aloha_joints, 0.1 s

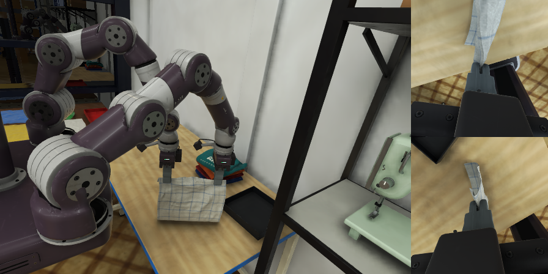R joints -15 63 -18 93 0 41 45, 528 -61 213, -1 0 -100, -51 -86 0, 2. L joints -27 18 39 99 -1 23 -2, 369 31 213, 1 0 -100, -50 -86 -1, 2. Torso joints 837. Base. Camera 32 -604 711, 55 72 -41, 82 -56 11
[-0.480, 0.310, 0.677, 1.733, -0.019, 0.409, -0.031, 0.02, -0.266, 1.103, -0.306, 1.625, 0.009, 0.724, 0.791, 0.02, 0.837, 0.000, 0.000, 0.000]

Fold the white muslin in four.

[-0.527, 0.342, 0.693, 1.718, -0.013, 0.374, 0.012, 0.00, -0.241, 1.092, -0.283, 1.677, 0.006, 0.660, 0.766, 0.01, 0.837, 0.000, 0.000, 0.000]
